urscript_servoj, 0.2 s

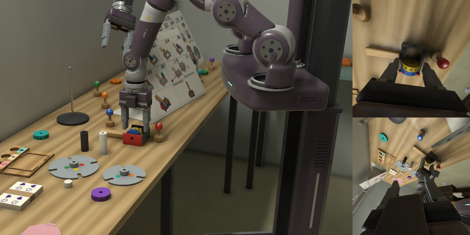R joints 8 28 2 101 46 53 29, 506 -119 281, 16 56 -81, -88 -29 -38, 68. L joints -25 55 0 102 -2 24 96, 443 17 53, 0 2 -100, -93 36 1, 61. Torso joints 693. Base. Camera 461 1453 643, -10 -93 -36, -100 9 2
servoj([0.1319, 0.4892, 0.0357, 1.7646, 0.8053, 0.9218, 0.4977]) # right
rq_move(70) # right
servoj([-0.4311, 0.9517, 0.0058, 1.7743, -0.0418, 0.4151, 1.6685]) # left
rq_move(89) # left
set_torso([0.693])
set_base([0.000, 0.000, 0.0000])

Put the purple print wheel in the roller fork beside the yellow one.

servoj([0.1315, 0.4892, 0.0364, 1.7651, 0.8071, 0.9200, 0.4938]) # right
servoj([-0.3922, 0.8928, 0.0064, 1.8185, -0.0195, 0.4131, 1.6615]) # left
rq_move(81) # left
set_base([0.000, 0.000, 0.0002])
